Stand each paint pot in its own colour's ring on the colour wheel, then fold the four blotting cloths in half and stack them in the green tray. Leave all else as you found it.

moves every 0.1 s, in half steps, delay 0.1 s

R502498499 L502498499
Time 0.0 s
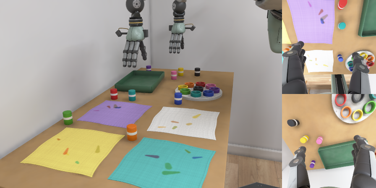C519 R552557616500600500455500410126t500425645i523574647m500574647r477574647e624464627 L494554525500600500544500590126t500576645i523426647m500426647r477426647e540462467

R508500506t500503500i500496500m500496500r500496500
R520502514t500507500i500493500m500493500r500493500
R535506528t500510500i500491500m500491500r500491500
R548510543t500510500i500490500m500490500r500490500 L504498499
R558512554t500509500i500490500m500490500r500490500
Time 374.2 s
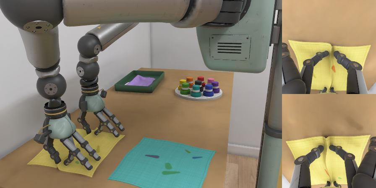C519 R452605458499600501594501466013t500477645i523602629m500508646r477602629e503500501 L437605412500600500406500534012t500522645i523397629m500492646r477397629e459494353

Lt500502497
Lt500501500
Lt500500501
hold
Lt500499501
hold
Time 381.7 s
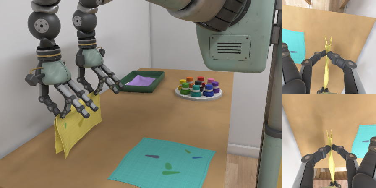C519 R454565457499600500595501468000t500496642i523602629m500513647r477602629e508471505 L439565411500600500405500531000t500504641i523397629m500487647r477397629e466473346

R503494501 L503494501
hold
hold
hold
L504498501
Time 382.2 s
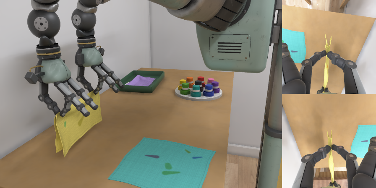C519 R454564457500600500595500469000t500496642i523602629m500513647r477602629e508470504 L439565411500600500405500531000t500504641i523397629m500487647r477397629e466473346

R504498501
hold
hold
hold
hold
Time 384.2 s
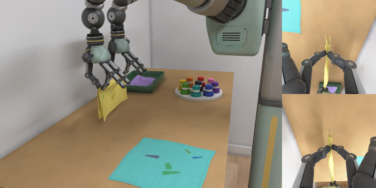C519 R477564519500600500595500468000t500496642i523602629m500513647r477602629e530470566 L462564473500600500405500532000t500504641i523397629m500487647r477397629e488473408

B504456499
B504465500
B503475500
B501486500
hold
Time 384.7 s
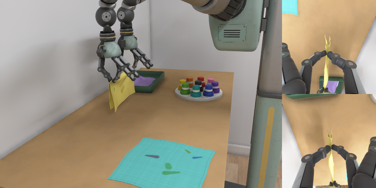C519 R483564535500600500595500468000t500496642i523602629m500513647r477602629e537470582 L468564490500600499405500532000t500504641i523397629m500487647r477397629e494473424

hold
hold
hold
hold
hold
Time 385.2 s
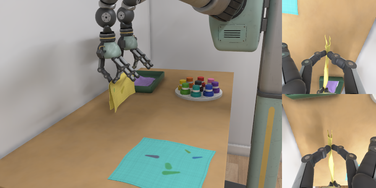C519 R483564534500600500595500468000t500496642i523602629m500513647r477602629e537470582 L468565489500600500405500532000t500504641i523397629m500487647r477397629e494473424

hold
hold
hold
hold
hold
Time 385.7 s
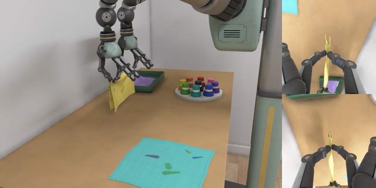C519 R483564534500600500595500468000t500496642i523602629m500513647r477602629e537470582 L468565489500600500405500532000t500504641i523397629m500487647r477397629e494473424

hold
R506498506 L506498506
R508498510 L508498510
R511498513 L511498513
R514498516 L512498517
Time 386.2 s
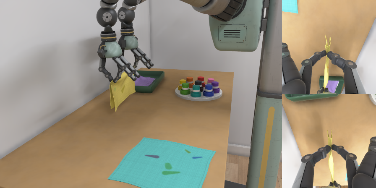C519 R484564536500600500595500468000t500496642i523602629m500513647r477602629e537470584 L469565491500600500405500532000t500504641i523397629m500487647r477397629e494473425

R515498520 L515498520
R517498524 L519498523
R520498527 L520498527
R522498533 L521496531
R525498536 L525496536
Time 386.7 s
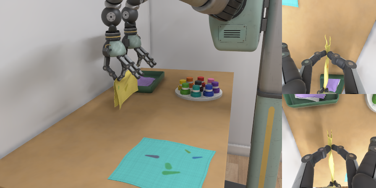C519 R488564543500600500595500468000t500496642i523602629m500513647r477602629e539469592 L473565497500600500405500532000t500504641i523397629m500487647r477397629e492472430

R528498539 L528498539
R529498543 L529498543
R531498548 L531498547e487488542
R535498552 L534498550
R536498555 L535498553
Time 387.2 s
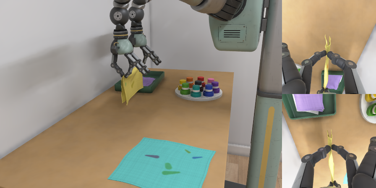C519 R495564555500600500595500468000t500496642i523602629m500513647r477602629e544467605 L480565509500600500405500532000t500504641i523397629m500487647r477397629e488469440

R538498555 L538498555
R538500555 L538498557
R538500555500498500500e531492547 L538498557502498499500
R538498557 L539498559
R538498557 L538498557
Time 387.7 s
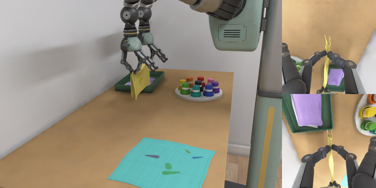C519 R505564570500600500595500469000t500496642i523602629m500513647r477602629e553465619 L490565524501600500405501531000t500504641i523397629m500487647r477397629e485468455

R537498559 L538498557e499488566
R537498559 L538498557e502490567
R538498557 L536496555
R537498553 L536498555
R537498553 L536498555
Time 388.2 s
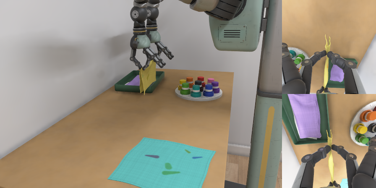C519 R514564585500600500595500469000t500496642i523602629m500513647r477602629e565465632 L499564539501600500405501531000t500504641i523397629m500487647r477397629e485466472

R536498555 L538498555
R537498557e548496534 L538498555
R538498555 L538498555501500502500
R538498555 L538498555
R535500553502498499500 L535498553
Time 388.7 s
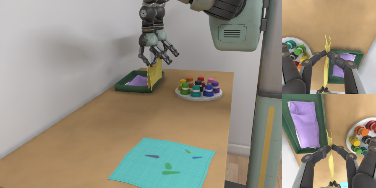C519 R524564600500600500595500469000t500496642i523602629m500513647r477602629e578465642 L509564555500600500405500531000t500504641i523397629m500487647r477397629e488467489

R535500552 L535498552
R533498548 L533498548502498499500e523496555
R530498545 L530500545e528486552
R529498541 L527498542e531482548
R527498537 L527498537e528490543
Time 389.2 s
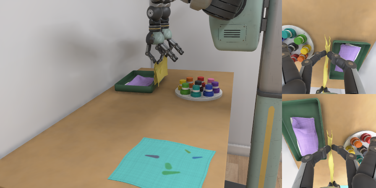C519 R532564614500600500595500470000t500496642i523602629m500513647r477602629e591467649 L518564568500600500405500530000t500504641i523397629m500487647r477397629e495465503

R524496532 L524498532
R519496530 L520498527
R517498526 L517498524500500500500
R516500522 L516498522
R515498518 L515498518
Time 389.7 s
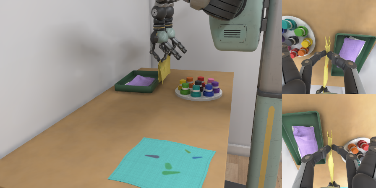C519 R537564622500600500595500470000t500496642i523602629m500513647r477602629e600469652 L523564577500600500405500530000t500504641i523397629m500487647r477397629e499465511

R511498513e514498504 L513498514
R510498509e509496501 L510498509
R506498504 L506498506
R504498501
R502498499
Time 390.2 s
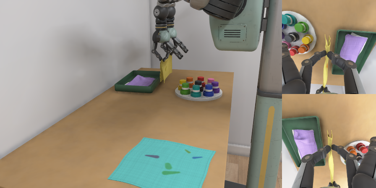C519 R539564626500600500595500470000t500496642i523602629m500513647r477602629e603469653 L525564580500600500405500530000t500504641i523397629m500487647r477397629e501465514

hold
hold
hold
hold
R501498496 L501500496
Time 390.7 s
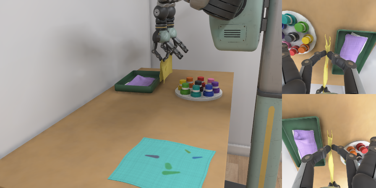C519 R539564626500600500595500470000t500496642i523602629m500513647r477602629e603469653 L525564580500600500405500530000t500504641i523397629m500487647r477397629e501465514

R500498494 L500500494
hold
hold
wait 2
R499500498 L499500498
R497502497 L499504498
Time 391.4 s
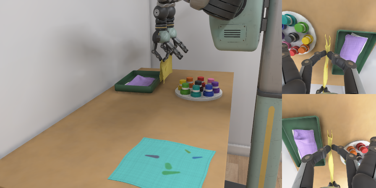C519 R539564625500600500595500470000t500496642i523602629m500513647r477602629e602469653 L525564579500600500405500530000t500504641i523397629m500487647r477397629e501465514

R497506497 L497508499
R497508499 L497508497
R497512499 L495510498
R496512499 L496514499
R494516500 L494518500
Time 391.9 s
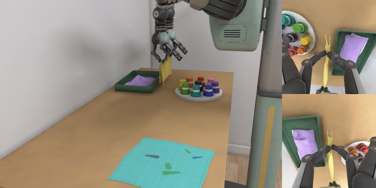C519 R538567625500600500595500470000t500496642i523602629m500513647r477602629e601470653 L523567580500600500405500530000t500504641i523397629m500487647r477397629e500467514

R494518500 L491520499
R492520501 L491520499
R489522499 L490522501
R485524501 L486524503
R482522504 L484522501
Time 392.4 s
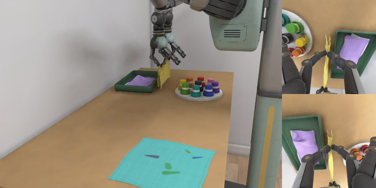C519 R535573626500600500595500470000t500496642i523602629m500513647r477602629e597473653 L521573581500600500405500530000t500504641i523397629m500487647r477397629e500471516

R480520505 L482520502
R480516505 L478518503
R478516503 L477516506
R476514504 L477514506
R477514506 L476514504
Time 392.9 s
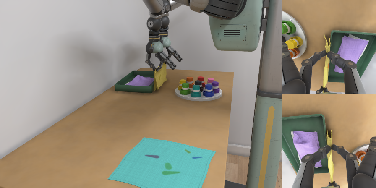C519 R529579628500600500595500470000t500496642i523602629m500513647r477602629e591475651 L515579582500600500405500530000t500504641i523397629m500487647r477397629e499475517

R477512506 L476514504
R474512505 L477512506
R474512505e473504490 L477512506
R474512505e473504490 L474512505
R475510507e473506490 L474512505
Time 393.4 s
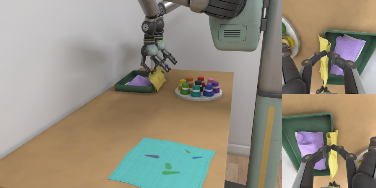C519 R522583630500600500595500470000t500496642i523602629m500513647r477602629e584477649 L508583585500600500405500530000t500504641i523397629m500487647r477397629e499478518

R475512507e473510490 L474512505
R477514506e475508489 L475514507
R476512504 L475512507
R474512505 L476512504
R474512505e477526493 L476512504
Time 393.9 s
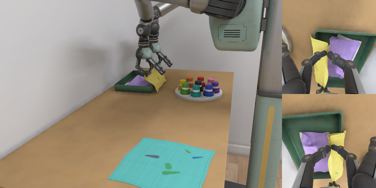C519 R515586633500600500595500470000t500496642i523602629m500513647r477602629e578479647 L501586587500600500405500530000t500504641i523397629m500487647r477397629e499481519

R475512507e482530496 L477514506
R477512506e478528493 L475514507
R477512506e475518488 L474512505
R474512505e474512486 L474510505
R474512505e471510483 L474512505
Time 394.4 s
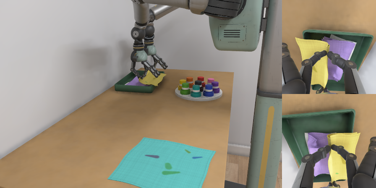C519 R508590635500600500595500470000t500496642i523602629m500513647r477602629e573485645 L494590589500600500405500530000t500504641i523397629m500487647r477397629e501485522

R475510507 L474510505
R475510507 L475510507
R475510507 L475510507e510526516
R472508505 L475510507e510528516
R474508505 L474508505e512528515
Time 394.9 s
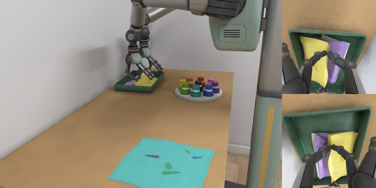C519 R501594637500600500595500470000t500496642i523602629m500513647r477602629e566487640 L486594592500600500405500530000t500504641i523397629m500487647r477397629e502489525

R476508504 L476508504e512530515
R479506505 L478506503501500502500e512528517
R480504505 L482506502e515528518
R482502504501500502500 L484504503e517522518
R488506502 L485506501e516520516
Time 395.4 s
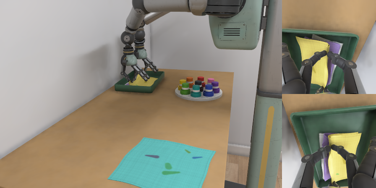C519 R494596639500600500595500470000t500496642i523602629m500513647r477602629e561489636 L480596593500600500405500530000t500504641i523397629m500487647r477397629e505495528

R488502502 L487500500
R490500501 L489498499
R493500498 L493500498
R496500499 L497500499
L499500498
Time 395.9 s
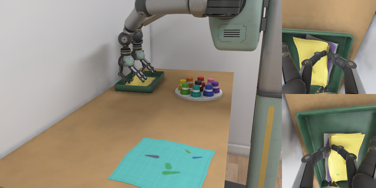C519 R491597640500600500595500470000t500496642i523602629m500513647r477602629e558491634 L477597595500600500405500530000t500504641i523397629m500487647r477397629e507497530

hold
Rm500492497 L502498495
R501498497500500500500
hold
hold
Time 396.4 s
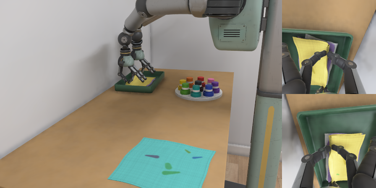C519 R491597640500600500595500470000t500496642i523602629m500513647r477602629e558491634 L476597595500600500405500530000t500504641i523397629m500487647r477397629e507497530

hold
hold
L502498495
L504498492
hold
L502498495
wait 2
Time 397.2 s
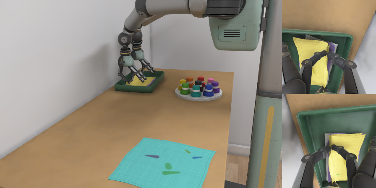C519 R491597640500600500595500470000t500496642i523602629m500513647r477602629e558491634 L477597594500600500405500530000t500504641i523397629m500487647r477397629e507497530

Rt500486504m500501500 Lt500513504m500500499
Rt500480504m500505499 Lt500520504m500496499
Rt500474503m500510499 Lt500525504m500491499
Rt500484501m500511500 Lt500517501m500489500
R499496498t500493500m500507500 L499496496t500507500
R496494499t500499499 L495494498
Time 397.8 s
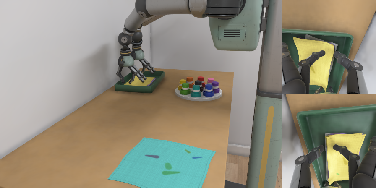C519 R491597640500600500595500470031t500474645i523602629m500522646r477602629e558491634 L476597594500600500405500530030t500526645i523397629m500479646r477397629e507497530

R491490499t500501500m500501500 L493492498
R489486499 L491488499
R492478501 L493480498
R497472499 L497472497
R503468497 L502466495
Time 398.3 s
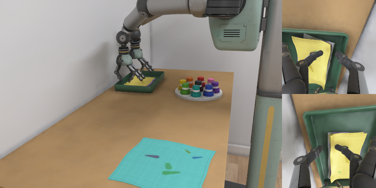C519 R488594641500600500595500470032t500474645i523602629m500524646r477602629e557490632 L474594595500600500405500530032t500526645i523397629m500476647r477397629e508496531

R509466495 L508466493
R514466493 L516468490
R518470492 L518468490
R518470492 L520470489
R521470493 L520470489
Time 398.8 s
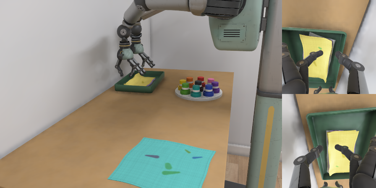C519 R491586640500600500595500470032t500474645i523602629m500524646r477602629e561484635 L477586595499600500405499530032t500526645i523397629m500476647r477397629e505489527

R519472494 L520474489
R518474492 L518474490
R514478493 L516478492
R511480494 L511480494
R509486495 L509486495
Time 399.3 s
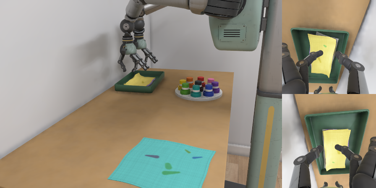C519 R495580639500600500595500470032t500474645i523602629m500524646r477602629e565480638 L481579593499600500405499530032t500526645i523397629m500476647r477397629e503483524

R507490496 L506492494
L504496494
hold
hold
hold
R504498486 L502498487
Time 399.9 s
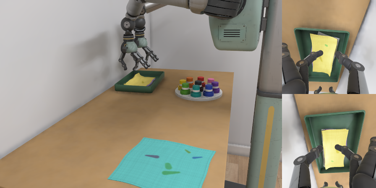C519 R496578639500600500595500470032t500474645i523602629m500524646r477602629e566479639 L482578593500600500405500530032t500526645i523397629m500476647r477397629e502483523

R505496473 L504498473
R507496459500502500500 L505496458
R508496449 L505496447500502500500
R509496434500502500500 L507498434499504498500
R511496422500502500500 L509498421
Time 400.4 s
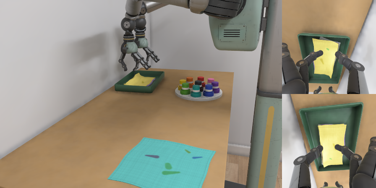C519 R497578630500600500595500469032t500474645i523602629m500524646r477602629e566479639 L482578584499600500405499531032t500526645i523397629m500476647r477397629e495480512

R514498411500504500500 L509496410500502500500
R514496404 L509496404500504500500
R514496400500502500500 L509496404e472484417
R515496402500504500500e469498471 L509498404499504498500
R516496404 L511498403
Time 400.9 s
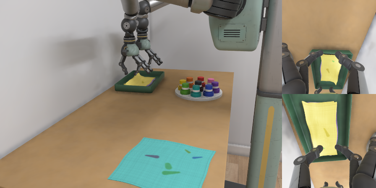C519 R501578605500600500594501466032t500474645i523602629m500524646r477602629e562478635 L485577560500600500406500534032t500526645i523397629m500476647r477397629e485475489

R514496404500504500500 L509496404500502500500
R515498402 L510498406500504500500
R515500402499502498500e460486450 L509500404
R514502404499504498500e460482446 L509502404497504499500
R514504404498504501500e461498448 L510506406
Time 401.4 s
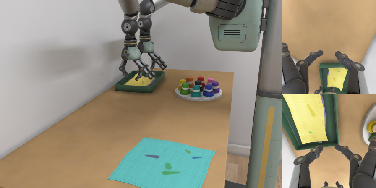C519 R504577579500600501593500463032t500474645i523602629m500524646r477602629e552476623 L487577534500600501407500537032t500526645i523397629m500476647r477397629e483474464

R514510404498504501500e462512450 L508510406500504500500
R513514407 L507512409
R513516407500502500500 L507516409498504501500
R512518405500504500500 L506520407
R513520409 L505522410500502500500e524516416
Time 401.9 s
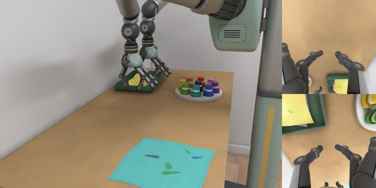C519 R507581553500600500592500460032t500474645i523602629m500524646r477602629e542480608 L488581508500600500408500540032t500526645i523397629m500476647r477397629e486478440

R513524409498502501500 L505522410499504498500
R511522414499502503500 L508520417
R512520424500504500500 L508520423498502501500
R510514435 L506516437500502500500
R507512447 L505512447500502500500
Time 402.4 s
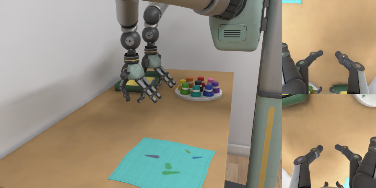C519 R509587530501600501591500458032t500474645i523602629m500524646r477602629e535486590 L489587486500600500409500542032t500526645i523397629m500476647r477397629e495484418

R506510462 L504508463498502501500e522524465
R506506475499502503500 L502506476e514522474
R504502488 L502502489
hold
L503498501
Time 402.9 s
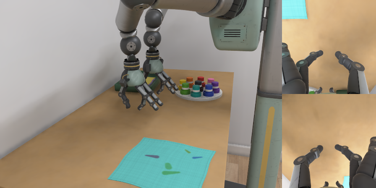C519 R510589522500600500590500456032t500474645i523602629m500524646r477602629e533488585 L489589478500600500410500543032t500526645i523397629m500476647r477397629e499488412

hold
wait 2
R503498503 L501498504
R504500505 L502498506
hold
hold
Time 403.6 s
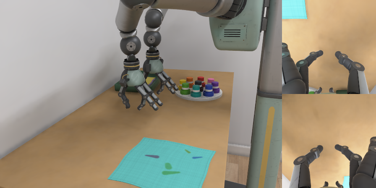C519 R510589523500600500590500457032t500474645i523602629m500524646r477602629e533488586 L489589478500600500410500543032t500526645i523397629m500476647r477397629e499488413

L503498501
hold
B499501500
B496505500
B491513500
B485521499
